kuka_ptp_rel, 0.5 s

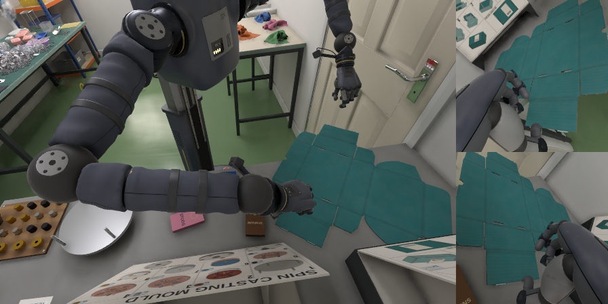R joints 47 70 -68 106 99 -39 -41, 472 -257 112, 5 9 -99, 49 86 10, 27, tips 16 18 106, 16 76 107, 6 43 74, -10 41 66, -21 39 59. L joints -66 122 26 108 165 -11 -87, 469 251 114, 5 -9 -99, -51 86 -10, 27, tips 16 -18 107, 16 -76 108, 6 -43 74, -10 -41 66, -22 -39 60. Torso joints 761. Base. Camera 528 -569 634, -42 56 -71, 85 53 -9

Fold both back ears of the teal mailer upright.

R: PTP_REL {A1 -0.83, A2 -1.55, A3 0.20, A4 -2.06, A5 2.26, A6 -0.90, A7 -5.29}
R: GRIP(26.9)
L: PTP_REL {A1 -0.28, A2 0.18, A3 0.29, A4 -0.27, A5 -0.08, A6 -0.09, A7 0.21}
L: GRIP(27.0)
